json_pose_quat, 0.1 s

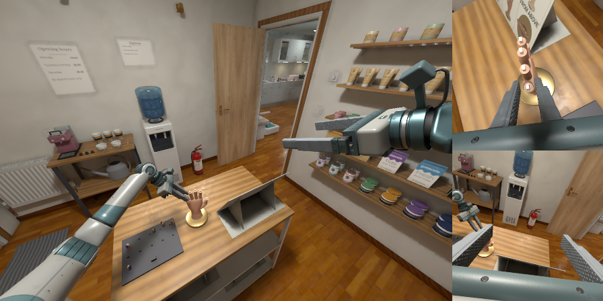R 525 -185 670, 76 50 -41, 59 -80 12, 128. L 705 257 203, 21 -53 -82, -96 -25 -8, 28. Base. Camera 146 5 840, 85 5 -52, 6 -100 0
{"right": {"position": [0.525, -0.185, 0.670], "rotation": [0.121, -0.787, -0.294, -0.529], "gripper": 0.128}, "left": {"position": [0.705, 0.257, 0.203], "rotation": [0.148, 0.748, -0.593, 0.258], "gripper": 0.028}, "base": [0.000, 0.000, 0.000]}

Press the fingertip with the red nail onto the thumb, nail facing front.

{"right": {"position": [0.525, -0.184, 0.670]}, "left": {"position": [0.704, 0.261, 0.214], "rotation": [0.147, 0.748, -0.593, 0.259]}, "base": [0.000, 0.000, 0.001]}
